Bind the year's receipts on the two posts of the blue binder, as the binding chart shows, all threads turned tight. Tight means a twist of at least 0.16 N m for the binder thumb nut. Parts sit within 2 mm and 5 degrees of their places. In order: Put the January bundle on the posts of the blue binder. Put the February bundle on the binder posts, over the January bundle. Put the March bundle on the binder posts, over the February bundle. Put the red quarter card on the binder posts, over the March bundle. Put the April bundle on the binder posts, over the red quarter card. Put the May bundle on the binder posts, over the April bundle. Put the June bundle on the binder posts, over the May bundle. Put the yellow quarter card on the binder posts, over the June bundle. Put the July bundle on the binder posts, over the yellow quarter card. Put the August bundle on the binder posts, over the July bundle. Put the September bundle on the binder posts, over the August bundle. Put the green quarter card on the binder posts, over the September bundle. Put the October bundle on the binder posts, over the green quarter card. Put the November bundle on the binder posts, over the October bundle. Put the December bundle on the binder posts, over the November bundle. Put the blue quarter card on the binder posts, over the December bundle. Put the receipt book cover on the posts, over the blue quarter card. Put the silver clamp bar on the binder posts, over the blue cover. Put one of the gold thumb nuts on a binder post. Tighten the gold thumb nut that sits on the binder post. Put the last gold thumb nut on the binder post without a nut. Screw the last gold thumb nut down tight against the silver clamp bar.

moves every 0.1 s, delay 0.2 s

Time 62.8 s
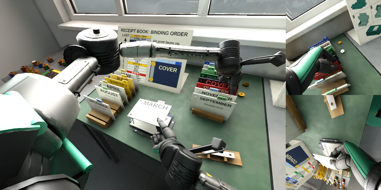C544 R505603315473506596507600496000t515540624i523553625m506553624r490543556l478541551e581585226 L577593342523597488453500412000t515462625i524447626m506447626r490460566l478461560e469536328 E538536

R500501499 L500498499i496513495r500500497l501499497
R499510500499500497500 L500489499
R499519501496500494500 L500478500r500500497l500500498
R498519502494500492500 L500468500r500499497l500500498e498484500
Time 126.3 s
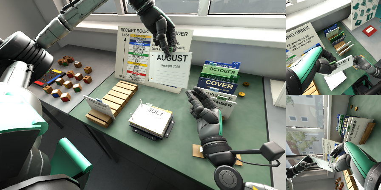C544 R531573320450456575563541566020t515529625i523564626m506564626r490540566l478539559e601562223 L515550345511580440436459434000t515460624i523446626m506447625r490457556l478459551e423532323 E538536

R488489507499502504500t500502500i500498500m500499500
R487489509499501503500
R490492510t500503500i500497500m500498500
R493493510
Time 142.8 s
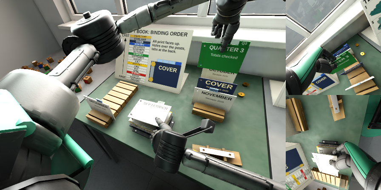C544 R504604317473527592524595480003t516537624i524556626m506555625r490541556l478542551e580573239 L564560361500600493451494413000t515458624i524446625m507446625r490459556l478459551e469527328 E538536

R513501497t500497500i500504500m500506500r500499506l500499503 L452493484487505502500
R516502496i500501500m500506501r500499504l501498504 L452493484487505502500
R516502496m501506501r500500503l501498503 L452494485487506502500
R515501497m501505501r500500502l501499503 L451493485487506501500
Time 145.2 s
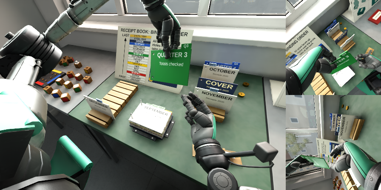C544 R528575318454461580562550560019t514530624i524564625m507564626r490540566l478539559e600562224 L515551344491589455436460434000t515458624i524446625m507446625r490457556l478459551e429530325 E538536

hold
hold
hold
R495493506498502501500
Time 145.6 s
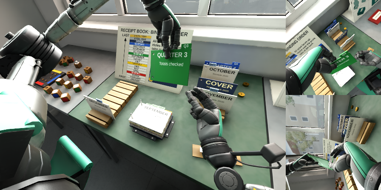C544 R531572319450457575564540566019t514530624i524564625m507564626r490540566l478539559e602561223 L515551344491589455436460434000t515458624i524446625m507446625r490457556l478459551e429530325 E538536

R491486513496504501500t501501500m500499500
R490486515t501505499i500498500m499497499r500500499
R491490513499502500500t500502500m500497500r500500501
R493492511t500504499m500498499r500501500
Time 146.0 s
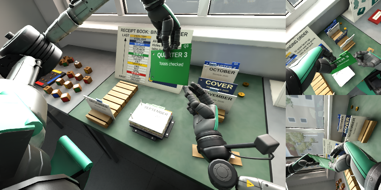C544 R528568322453458578566542562019t515530624i524564625m507564626r490540566l478539559e600561226 L515551344491589455436460434000t515458624i524446625m507446625r490457556l478459551e429530325 E538536

R494493510t501509497i499496498m500495498r500501498l501501498
R496496506t500503500i500496500m500496500r500500499l501500500
R498498503t500500501r500499501
R499499501t499498502m500497501
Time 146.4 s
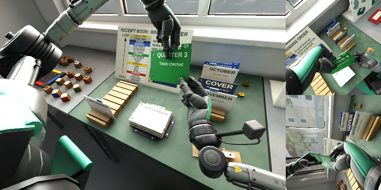C544 R525565327454459578566543562007t516537622i523560624m506559624r490541565l479539558e597560231 L515551344491589455436460434000t515458624i524446625m507446625r490457556l478459551e429530325 E538536

Rt500502501i500496500m500496500
Rt500503500i500495500m500495500
Rt500505500i500495500m500495500
Rt500503500i500495500
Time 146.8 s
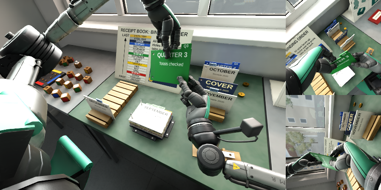C544 R525565328454459578566543562004t515537624i524557625m506555625r490540566l479539559e596560232 L515551344491589455436460434000t515458624i524446625m507446625r490457556l478459551e429530325 E538536

Rt500505498i500498499r500500499 Lt502484494i498509496m499509496
Rt501513495i499495498m499495497r500500498l500501498 L500498500t501494498i499503499m500503499
Rt502521491i498492496m499491494r500500497l500500497 L500497501t500501500i500499500m500499500
Rt503522491i497491496m499490494r500500497l501500497 L500496502t500501500i500499500m500499500
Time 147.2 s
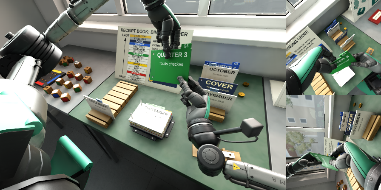C544 R525565328454459578566543561000t515538625i524553626m507553626r490540566l479539559e596560232 L515551344491589455436460434000t515458624i524446625m507446625r490457556l478459551e429530325 E538536

R500502499499500500500i497490496m499489494r500500497l501500497 L500494503t500499500i500501500m500500499
R497510494498500502500r500500497 L503485508t500499500i499500500m500500499e507493502
R494518489495500504500r500500497l500500498 L507478515501499500500t500502500i500497500m500497500e515488504
R489518488490500509500r500500497l500500498 L520488521503497498500t500508499i500493499m500493500r500501502l501502502
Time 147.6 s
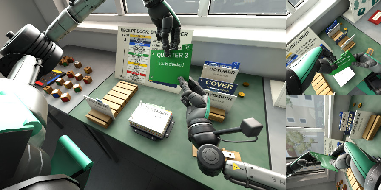C544 R525566327454459579566543561000t515540624i523553625m506552625r490540562l479539555e596560232 L515549345491589455436460434002t515461625i525444626m507444625r490457556l478459551e430530325 E538536

R486514491485500513500 L532505524506496496500t500507500i500494500m500495501r500502506l500502505
R484513492483501515500t502521491r500501497l500501498 L538517525507495495500t500505500r500501505l500501504
R484512492482501516500 L539519525508494495500r500501503l500499504
R484512492482501516500 L540521525508494495500r500502503l501500504
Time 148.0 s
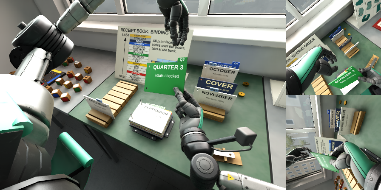C544 R521573323459465584560559554000t515540624i523553625m506552625r490540559l479539553e594564231 L523545353495591458437464431012t515466624i524439625m507439625r490458558l479460553e438527328 E538536

R484512492482500516500 L540521524508494495500r500502504l501501504
R484512492483500516500r499501499l500501499 L540521524508494494500r500501503e526504502
R484512492483501516500 L540520524508494494500r500500502e527504501
R484511493482501515500 L540520524508495494500r500499501e529505500
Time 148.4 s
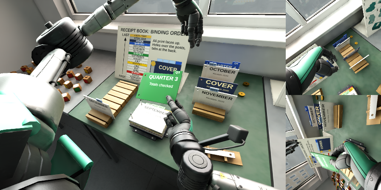C544 R514580320467481593541585532000t515540624i523553625m506552625r490541557l479540552e591568233 L542555366506595468442477422014t515468625i524438626m507439626r490461564l479461559e449529329 E538536

R485512493482500515500r500502499l500501500 L540521524508495494500r500499501
R486514494483500515500 L540520525508494494500
R487518494485500514500 L539522523507494494500
R491522496490500509500 L533529519507495495500
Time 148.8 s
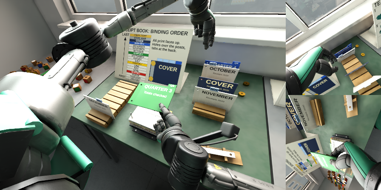C544 R507585317471499596520598507000t515540624i523553625m506552625r490542556l478541551e587571234 L559563376515596478447490416014t515468625i524438626m507439626r490460566l479461559e462531329 E538536

R497523498 L524536514506496496500
R499516499 L513536508
L504531503
L500518500
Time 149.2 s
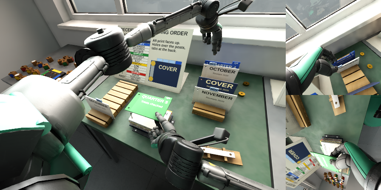C544 R504595315471507595509599495000t515540624i523553625m506552625r490543556l478542551e585575233 L572576384522597487452499412014t515468625i524438626m507439626r490460566l479461559e475536327 E538536

hold
hold
hold
R500502500500501498500 L501509500
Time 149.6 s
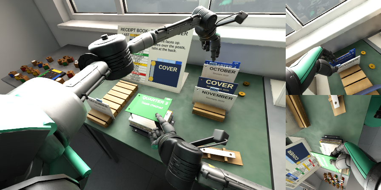C544 R504596315471507595510599495000t515540624i523553625m506552625r490543556l478542551e585576232 L572582385523597488453500412014t515468625i524438626m507439626r490460566l479461559e476540326 E538536

R500505500500501496500 L502517501500499500500e504504498
R500506500500501496500 L502520500e505504498
R500505500500501496500 L502516500500499500500e504505498
R499507499 L502513499
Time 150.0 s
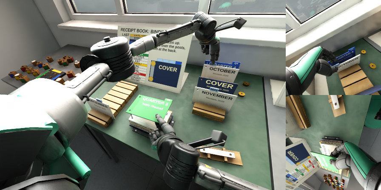C544 R504597315472508596513599495000t515540624i523553625m506552625r490543556l478542551e584576233 L573587385523597488453500412014t515468625i524438626m507439626r490460566l479461559e477541326 E538536

R500507499 L502510499t500496500i500504500m499504500
R500507500 L502506499t500494500i500506500m499506500
R500506500 L501503499t500494500i500506500m500506500
L500501499t500494500i500507500m500506500
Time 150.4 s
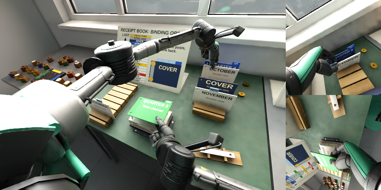C544 R504600315473509596516599495000t515540624i523553625m506552625r490543556l478542551e583576233 L574592385523597488454499411013t515467625i524439626m507440626r490460566l479461559e478543325 E538536

R500501499 Lt500495500i500506500m500506500
Lt500495498i499503498m500503498
Lt501486495i498506497m500505496r500500498l500500498
Lt503478490i497508495m499509494r500500497
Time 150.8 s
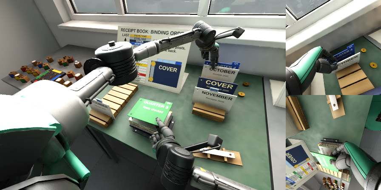C544 R504602315473509596516599495000t515540624i523553625m506552625r490543556l478542551e583577233 L574593385523597488454500411001t515462626i525446627m506446627r490460566l479461559e479544325 E538536

Lt503477489i497510495m499510494l501500497
Rt501520491 Lt503477490i497512495m499511494r500500497
Lt503478491r500500497l501499497
hold
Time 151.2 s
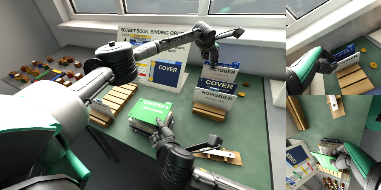C544 R504602315473509596516599495000t515540624i523553625m506552625r490543556l478542551e583577233 L574594385523597488454499411000t515460624i523446625m507446625r490460563l479461557e479544325 E538536

Lm498511495r500500497l500500498
Ll500500498
L500498499r499499497l500500498
hold
L500499500
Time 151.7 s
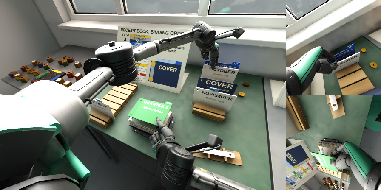C544 R504602315473509596516599495000t515540624i523553625m506552625r490543556l478542551e583577233 L574594385523597488454500411000t515460624i523446625m507446625r491460559l479460554e479544325 E538536

Li498511495r500499499l500499499
hold
R500500501498500498500 L500494499
R500500501495500496500 L500484499i498511496r500499499l500499499
R499499502492499494500 L500473500
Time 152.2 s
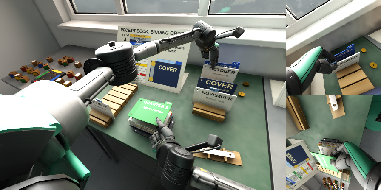C544 R504602315473509596516599495000t515540624i523553625m506552625r490543556l478542551e583577233 L574593385523597488454500411000t515460624i523447625m506447625r490459557l479459552e479544325 E538536

R499499503490499491500 L500465500
R499499503490500491500 L500458500499500500500
R499499501491500493500 L499452500
R499499501494500495500t500510497i499495498m500495498 L498449499e500475499
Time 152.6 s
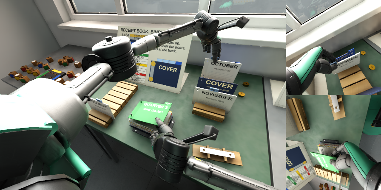C544 R504602316473522594525596485000t515540624i523553625m506552625r490543556l478542551e581574238 L574584385523597488454500411000t515460624i524447626m506447625r490458556l478458551e478540326 E538536

R500500502t500499500i500499500m500500501 L495448497499500500500
Ri500501500m500501500 L485457493497501500500
R500500502t500498500i500501500m500502500 L470473486493503501500
Rt500498500i500502500m500502499 L458487482491504501500
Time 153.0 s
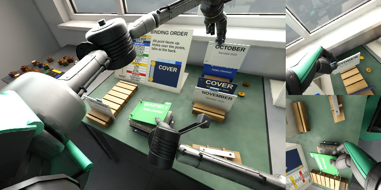C544 R504602316475532591532592476000t515540624i523554626m506553625r490543556l478542551e578571242 L573563384523596487454499411000t515460624i524447626m506447625r490458556l478458551e479530326 E538536

Rt500498500i500502500m500503500 L454494479490505501500
R503500499t500495500i500506500m500506500r500499504l500499503 L453497477489505501500e453504505
R509501497t500496500m500506500 L454497477489505501500e456503502
R514501496r500498507l501498506 L454497477489505501500e458504499
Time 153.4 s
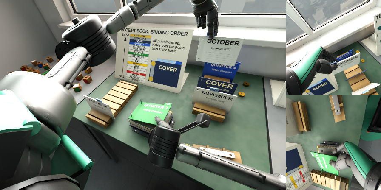C544 R504602317475532592532592476004t515537624i523556626m506555625r490543556l478542551e578571242 L558554376521595476449489415000t515460624i524447626m506447625r490458556l478458551e463530329 E538536

R515501496m500503500l500499503 L454497477488505501500e461505497
R515501497i501500500r500501503l500500503 L453497478488505501500e460504494
R515502497r500500502l500500502 L453498478489505501500
R512498497503499499500r500500502 L454497478489505501500
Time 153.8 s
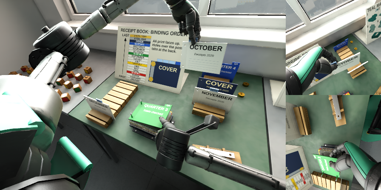C544 R509603316476532592532592476013t515533624i523562626m506561625r490541563l478540556e582571239 L538552366518590461444477421000t515460624i524447626m506447625r490458556l478458551e444531329 E538536

R505491498508498497500r500499502 L454497477489505501500
R501486499512498494500l501500501 L458497479490505501500
R500482499514497492500 L466498483492504501500
R501481499516497492500 L478499489494503501500
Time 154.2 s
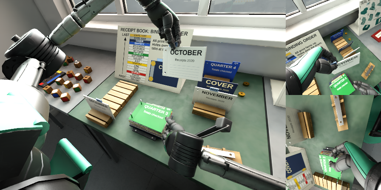C544 R514602314475528593534592482014t515533624i524561626m506562625r490541565l478540558e586570236 L518550356514584448439466429000t515460624i524447626m506447625r490458556l478458551e428533325 E538536

R503481500517496492500l500499501 L490500495
R506481501517496492500t500499500 L498500499
R509482502517496492500
R511484502517497492500i500501499m500501500
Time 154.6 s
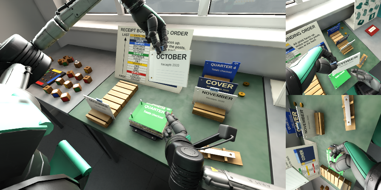C544 R514593315472509596545589504014t515533624i524561626m506562625r490541566l479539559e589567235 L508550351511580441436460434000t515460624i524447626m506447625r490458556l478458551e421533322 E538536

R513485503517497492500t500499500
R515485503517496492500i500501500
R515485504516496492500
R514484504516496492500t500499500i500501500m500501500
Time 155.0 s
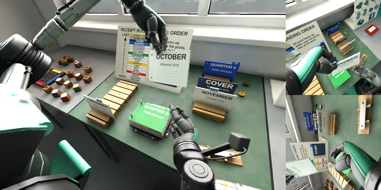C544 R518586315468492594553581525015t515532624i524562625m506562625r490541566l478539560e593564233 L508550351511580440436459434000t515460624i524447626m506447625r490458556l478458551e421533322 E538536

R514484504517496492500
R515485504517496492500t501499500i500501500
R515485504517497492500
R513486504515497492500t500499500i500501500m500501500
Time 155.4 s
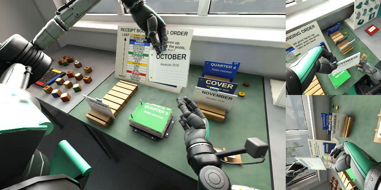C544 R524578317459472587560563549017t514531624i524563625m506563625r490541566l478539560e598561228 L508550351511580440436459434000t515460624i524447626m506447625r490458556l478458551e421533322 E538536

R511489503512497494500
R507493502508498496500
R503497500
R501499500501500500500
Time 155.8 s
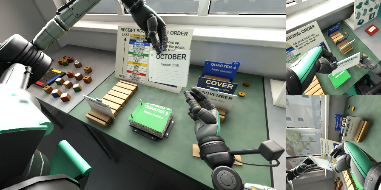C544 R530571319451459577564544564019t515530624i524564625m506564625r490541566l478539560e602559225 L508550351511580440436459434000t515460624i524447626m506447625r490458556l478458551e421533322 E538536

hold
hold
hold
R494495504499502501500t500502500m500499500
R488491509497503502500t501507499i499497500m500497499r500500499l501501498
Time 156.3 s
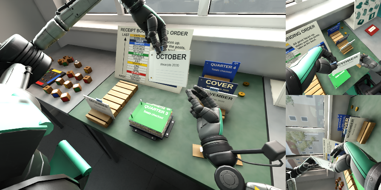C544 R531571319450457575564541566020t515530624i524564625m506564625r490541566l478539560e602559224 L508550351511580440436459434000t515460624i524447626m506447625r490458556l478458551e421533322 E538536

R487491512t500501500i499500500m500499500r500500501l501500500
R490492512499501501500t501506498i499497499m500497499r500500499l500500499
R493493510t500499501i500499500m500499501r500500501l500500501
R495494508t500502500m500499500r500500499
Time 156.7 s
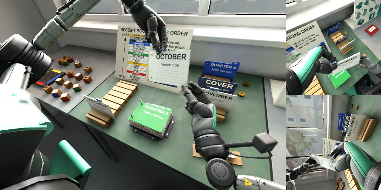C544 R527568322453458577565543563014t515533624i524563625m506563625r490541565l479539559e599559228 L508550351511580440436459434000t515460624i524447626m506447625r490458556l478458551e421533322 E538536

R496496506t500507498i500496499m500497499r500500498l500500498
Rt500501500i500497500m500496500r500500501l500500501
R499499501t499501501i500497501r500500501l500500501
Rm500497501
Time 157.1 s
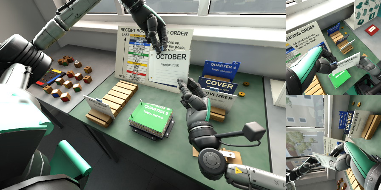C544 R524566326453458578565544563010t516536623i523561625m506561625r490540565l479539559e597559232 L508550351511580440436459434000t515460624i524447626m506447625r490458556l478458551e421533322 E538536

Rt500501501i500496500m500496500
Rt500504500i500494499m500495500
Rt500504500i500494500m500495500
Rt500499500i500495500m500501500 Lt502483494i498508497m499509496r500499500
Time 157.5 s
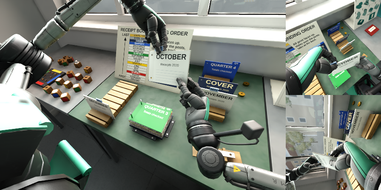C544 R524566326453458578565544562005t515537624i523557626m506556625r490540566l478539560e596559232 L508550351511580440436459434000t515460624i524447626m506446625r490458556l478458551e421533322 E538536

Rt501507498i499498499m500497498l500500499 L500499501t501494498i499503499m500503499
Rt502516494i499495497m499493496r500500497l501500497 L500498501t500501500i500499500m500499500r500501500
Rt503525490i498492496m499490495 L499497502t500501500i500498500r500501500
R500501499t503522490i498490495r500500497 L499494504t500499500i500501500m500501500
